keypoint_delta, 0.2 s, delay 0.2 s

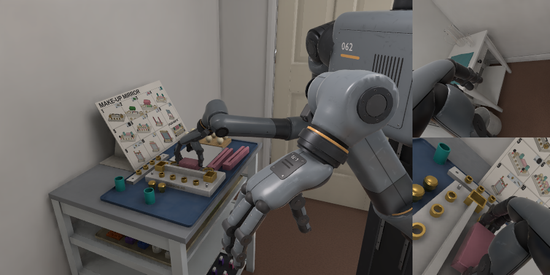R -80 504 990, -1 100 0, -91 -1 42, 66, tips 17 5 124, 27 88 125, 6 87 125, -14 43 56. L 79 303 355, 0 100 0, 96 0 28, 96, tips 17 13 122, 29 -106 123, 6 -107 125, -18 -107 121. Camera 1346, -2 38 92, 100 4 0

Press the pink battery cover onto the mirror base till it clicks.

R500501501487500506514500495t503533496i499485499m500483497r500500500 L500500500
